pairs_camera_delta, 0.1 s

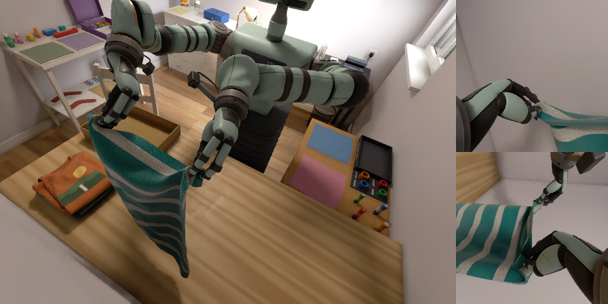R -221 -58 387, -58 81 6, 64 51 -58, 1, tips 13 35 103, 16 49 105, 3 48 104. L -48 28 341, -53 84 7, -32 -28 90, 0, tips 16 -37 103, 21 -49 105, 3 -46 104. Base. Camera 794, 12 -65 -75

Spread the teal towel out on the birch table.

R: position x=-13 y=+19 z=-6 rotation rx=-4.5 ry=-1.6 rz=+3.3 grip=-1 thumb thumb_x=+3 thumb_y=+22 thumb_z=-11 index index_x=+0 index_y=-17 index_z=-7 middle middle_x=+0 middle_y=-4 middle_z=-2 | L: position x=-13 y=+18 z=-5 rotation rx=-4.0 ry=-2.0 rz=+2.4 thumb thumb_x=+0 thumb_y=-20 thumb_z=-10 index index_x=-4 index_y=+16 index_z=-7 middle middle_x=+0 middle_y=+5 middle_z=-3 | base forward=+0 left=+0 turn_left=+0.0
